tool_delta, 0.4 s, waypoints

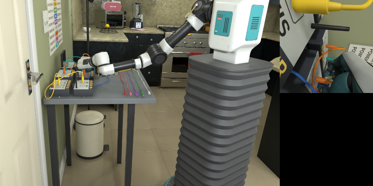R -317 423 1505, -12 58 81, -99 -10 -7, 11, tips 15 29 124, 15 66 125, 6 44 72, -10 40 66, -21 39 58. Base. Camera 1338, 2 34 94, 100 -6 0

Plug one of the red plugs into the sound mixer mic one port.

R488502474500500500499t500500500i500500500m500500502l500500502 B500500500
